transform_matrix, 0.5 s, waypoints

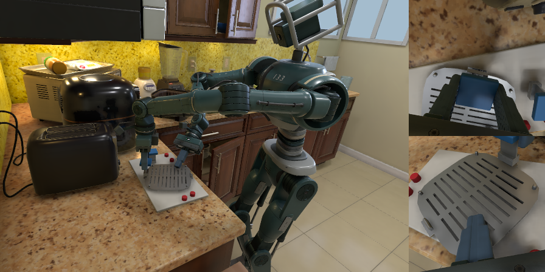R 475 63 35, 49 63 -60, 79 -62 0, 0. L 598 107 77, 1 0 -100, -10 -100 0, 43. Base. Camera 577 883 549, -21 -88 -42, -98 20 8
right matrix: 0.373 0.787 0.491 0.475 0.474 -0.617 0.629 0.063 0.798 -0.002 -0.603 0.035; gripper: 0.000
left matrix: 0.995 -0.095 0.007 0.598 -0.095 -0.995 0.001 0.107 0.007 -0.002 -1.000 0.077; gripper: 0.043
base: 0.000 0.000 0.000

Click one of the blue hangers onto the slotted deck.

right matrix: 0.388 0.785 0.483 0.474 0.485 -0.619 0.617 0.061 0.784 -0.005 -0.621 0.027
left matrix: 0.995 -0.095 0.006 0.599 -0.095 -0.995 0.001 0.107 0.006 -0.002 -1.000 0.071; gripper: 0.033
